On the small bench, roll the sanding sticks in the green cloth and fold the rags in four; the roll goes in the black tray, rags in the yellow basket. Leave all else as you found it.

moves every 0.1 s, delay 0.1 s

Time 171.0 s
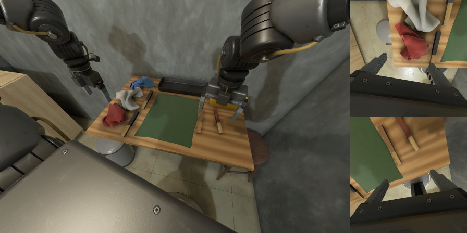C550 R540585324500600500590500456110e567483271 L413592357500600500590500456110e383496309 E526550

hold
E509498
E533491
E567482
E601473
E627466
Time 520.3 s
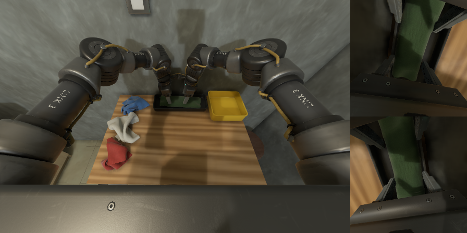C555 R516640383482598507502493600072e564550332 L493641384516598506498506400072e448549332 E500555

hold
hold
hold
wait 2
R500497498500500500488 L499494497500500500488e494491502
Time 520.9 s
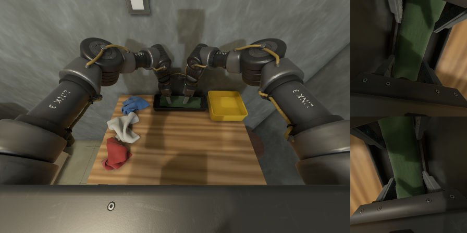C555 R516640383482598507502493600072e564550332 L493640384517598506498506400072e448550332 E500555

R499493496 L497487494e488484502
R499485492 L493475488
R497479488 L489466484501501499480
R496477485 L480465480501505498500
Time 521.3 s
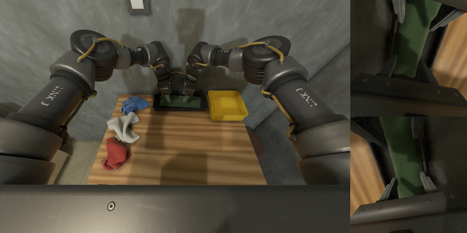C555 R515636381482598507502493600060e567546331 L491634381517598506498507400054e440541331 E500555

R494478483499500501484 L471469478501509497500
R491480482499501502500 L462478479501512496500
R488484480498501502500 L458485481502515494500
R484487479498502503500 L455490481502516494500e440488485
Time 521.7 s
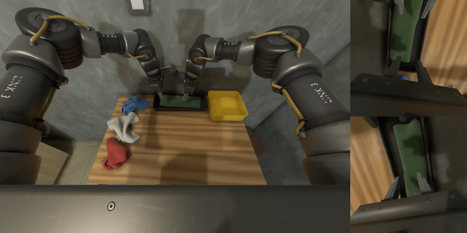C555 R514629376481598507503493600044e570542331 L482623374521598506488509401040e424534330 E500555

R482491478498502504500 L455491480502517494500
R481494478497502505500 L455490481502517494500
R480496478497502505500 L456491481503517494500
R479496478497503505500 L456491481503517494500
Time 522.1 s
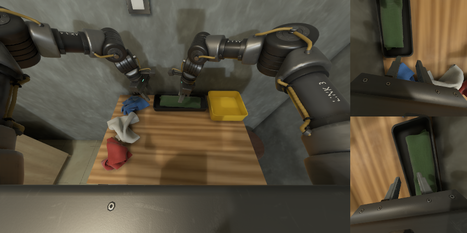C555 R507625367476597505506496600044e573541331 L464619366530595504467514407040e401530324 E500555

R478496478497503505500e500501500 L455492481502517494500
R478497479497503505500 L455491481503516494500
R478499480498503505500 L457493482503516494500e463496472
R477501482499503505500 L458497484504516494500e466500473
